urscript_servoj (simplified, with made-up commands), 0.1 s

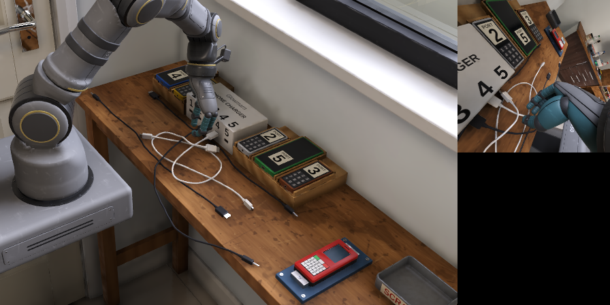R joints 29 33 46 109 141 -75 -48, 401 21 878, -18 30 -94, -21 -94 -26, 13, tips 13 27 104, 18 52 106, 3 52 105. Torso joints 530. Base. Camera -267 -941 1689, 50 63 -60, 81 -59 5
servoj([0.5095, 0.5836, 0.8091, 1.8949, 2.4619, -1.3131, -0.8304])
rq_move(215)
set_thumb([0.013, 0.027, 0.104])
set_index([0.018, 0.052, 0.106])
set_middle([0.003, 0.052, 0.105])
set_torso([0.530])
set_base([0.000, 0.000, 0.0000])

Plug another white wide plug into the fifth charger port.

servoj([0.6210, 0.6294, 0.7874, 1.8631, 2.5613, -1.2937, -0.8711])
set_thumb([0.013, 0.026, 0.104])
set_index([0.018, 0.051, 0.106])
set_middle([0.003, 0.051, 0.105])
